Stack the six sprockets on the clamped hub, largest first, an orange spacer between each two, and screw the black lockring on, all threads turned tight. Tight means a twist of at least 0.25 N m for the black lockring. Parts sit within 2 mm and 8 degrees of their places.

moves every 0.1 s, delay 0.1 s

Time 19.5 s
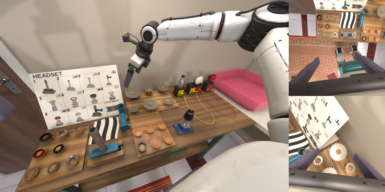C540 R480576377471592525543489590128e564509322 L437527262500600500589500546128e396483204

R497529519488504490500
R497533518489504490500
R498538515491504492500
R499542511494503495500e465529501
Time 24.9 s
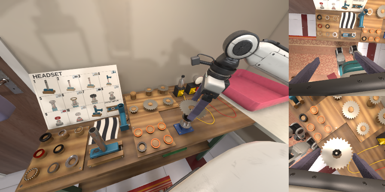C540 R553585325488599507548499588118e623544287 L438527262500600500589500546128e396483204

hold
hold
hold
R499501500
R498503499
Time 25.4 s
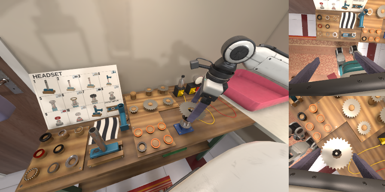C540 R553586325488599507548499588118e623544286 L438527262500600500589500546128e396483204

R499506499
R500508499
R500508500
R500507500
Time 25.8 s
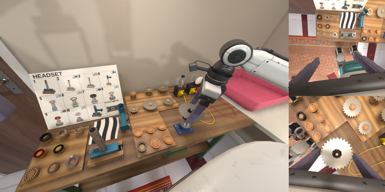C540 R553590325488599507548499588118e624545286 L438527262500600500589500546128e396483204

R500504500
hold
hold
hold
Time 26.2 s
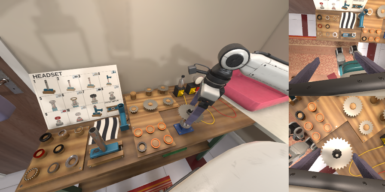C540 R553591325488599507548500588118e624545285 L438527262500600500589500546128e396483204

hold
R500506500
R500512500
R500514500
R500512499
R500507500
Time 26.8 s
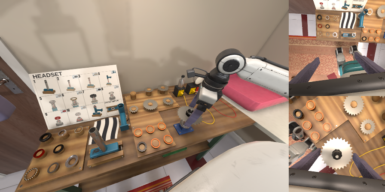C540 R553596325488599507548499588118e624547284 L438527262500600500589500546128e396483204

hold
R501500500
hold
R500500500500499500510
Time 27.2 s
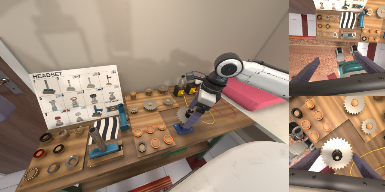C540 R553597325488599507547500588118e625547284 L438527262500600500589500546128e396483204

hold
R500500500500500500500
hold
hold
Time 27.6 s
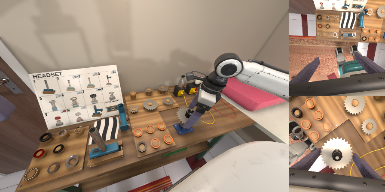C540 R553597325488599507547500588128e624547284 L438527262500600500589500546128e396483204

hold
R500499500
R500493500
R500485500
R500471500
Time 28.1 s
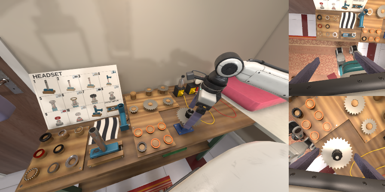C540 R553595325488599507547500588128e624546285 L438527262500600500589500546128e396483204

R498462500499502500460
R490465500499507499460
R482476499498513498460
R477490499497517498500
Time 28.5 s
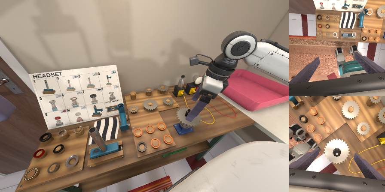C540 R550581325489599507554500584126e620537292 L438527262500600500589500546128e396483204

R475502499497518498460
R476507499498518498460
R476506499498518499464
R476506499498517499500e479477517
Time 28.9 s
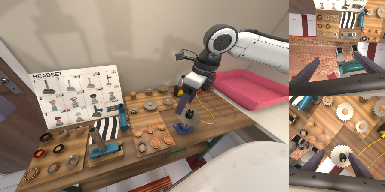C540 R538581324495600505577500564076e613526301 L438527262500600500589500546128e396483204

R475508500497517499500
R475512500497518499500
R476517499498518499500
R478528499498516499500
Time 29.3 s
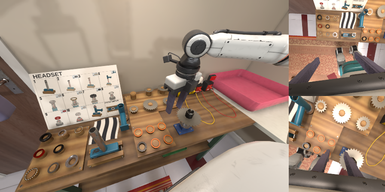C540 R529585324499600502589500545052e602518309 L438527262500600500589500546128e396482204

R482539499498514499500
R489545500499509499500e484504513
R496543500
R500532500
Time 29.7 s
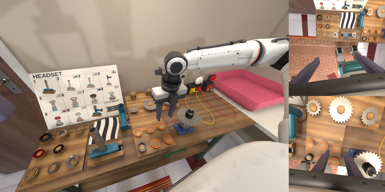C540 R522602324501600500596499529052e594519315 L438527262500600500589500546128e396482204

R500520499e502516504
R500510500
L500500500
hold
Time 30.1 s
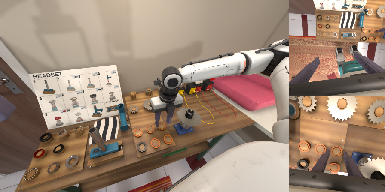C540 R522610324501600500596499529052e594524316 L438527262500600500589500546128e396483204

hold
hold
R500503500
R499507500
R499510500
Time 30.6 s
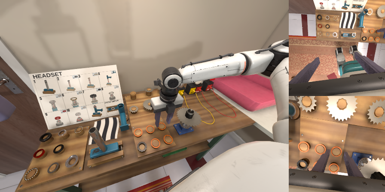C540 R522611324501600500596499529052e594524316 L438527262500600500589500546128e396483204

R500511500
R500510500
R500508500
R500504500
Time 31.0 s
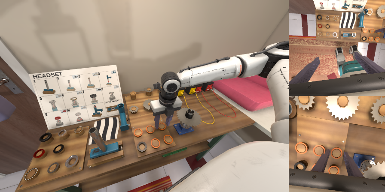C540 R522616324501600500596499529052e593526317 L438527262500600500589500546128e396483204

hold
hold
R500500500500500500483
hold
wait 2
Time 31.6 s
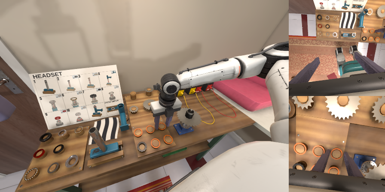C540 R522616324501600500596499529046e593526317 L438527262500600500589500546128e396483204

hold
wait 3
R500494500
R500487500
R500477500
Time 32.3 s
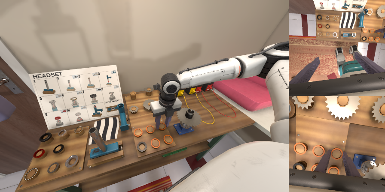C540 R522614324501600500596499529043e593525317 L438527262500600500589500546128e396483204

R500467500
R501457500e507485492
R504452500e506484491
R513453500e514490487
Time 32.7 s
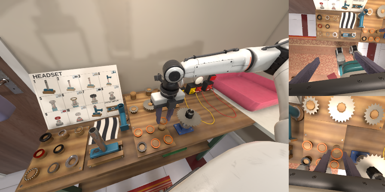C540 R523596324500600501596500529043e596520313 L438527262500600500589500546128e396483204

R525458501e524498482
R537468501
R545478502
R548486502
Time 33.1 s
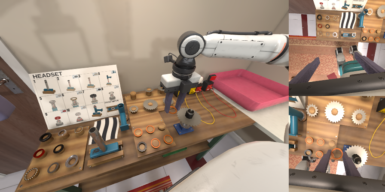C540 R535582324500600500596500529043e609524304 L438526262500600500589500546128e396483204

R545491502
R533503501
R521515501
R510518501
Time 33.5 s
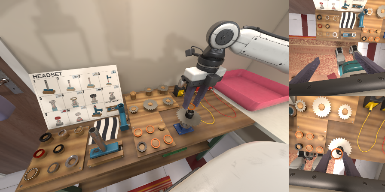C540 R551580325500600500596500529043e618534295 L438526262500600500589500546128e396483204

R503515500
R500509500
hold
hold
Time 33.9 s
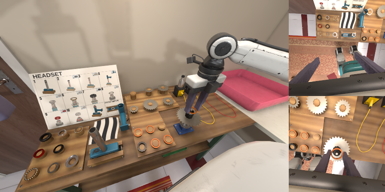C540 R553586325501600500596499529043e619535294 L438526262500600500589500546128e396482204

hold
R500502500
R500505500
R500509500
R500511500
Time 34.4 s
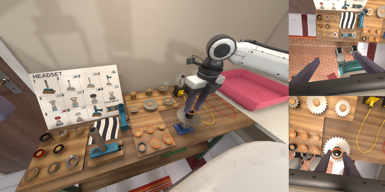C540 R553588325501600500596499529043e619536294 L438526262500600500589500546128e396482204

R500513500
R500514500
R501514500
R500513500
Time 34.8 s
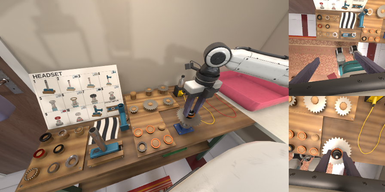C540 R553594325501600500596499529043e620537293 L438526262500600500589500546128e396482204

R500508500
hold
hold
R500500500500500500510
